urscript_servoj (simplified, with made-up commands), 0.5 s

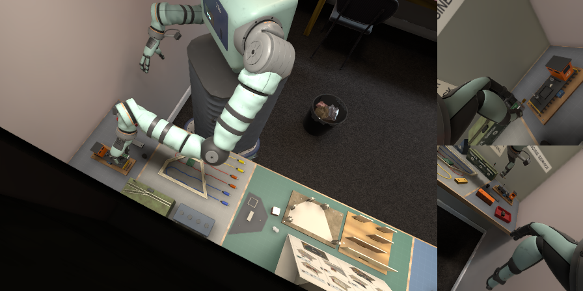R joints -18 14 -13 142 44 -94 20, 283 -182 123, 0 0 -100, 90 43 0, 81, tips 13 -10 103, 18 89 104, 3 90 105. L joints 38 28 -41 95 45 -117 120, 515 177 111, -1 0 -100, -82 -58 1, 11, tips 15 -25 104, 18 -49 106, 4 -48 105. Torso joints 272. Base. Camera 370 576 932, -21 -34 -92, -91 41 6
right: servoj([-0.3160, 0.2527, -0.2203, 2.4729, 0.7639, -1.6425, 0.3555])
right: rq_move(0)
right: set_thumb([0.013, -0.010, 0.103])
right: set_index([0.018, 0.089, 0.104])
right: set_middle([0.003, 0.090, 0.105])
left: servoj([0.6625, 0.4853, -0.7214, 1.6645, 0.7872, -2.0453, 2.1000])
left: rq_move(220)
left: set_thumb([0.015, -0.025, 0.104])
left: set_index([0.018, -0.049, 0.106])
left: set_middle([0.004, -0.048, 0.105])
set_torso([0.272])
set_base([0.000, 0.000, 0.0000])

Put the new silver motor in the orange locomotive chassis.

right: servoj([-0.3182, 0.2529, -0.2207, 2.4756, 0.7638, -1.6420, 0.3553])
left: servoj([0.8408, 0.3227, -0.8132, 1.2376, 0.6839, -1.8292, 2.1099])
left: rq_move(255)
left: set_thumb([0.017, -0.050, 0.094])
left: set_index([0.016, -0.031, 0.098])
left: set_middle([0.004, -0.044, 0.103])
set_base([0.000, 0.000, 0.0001])
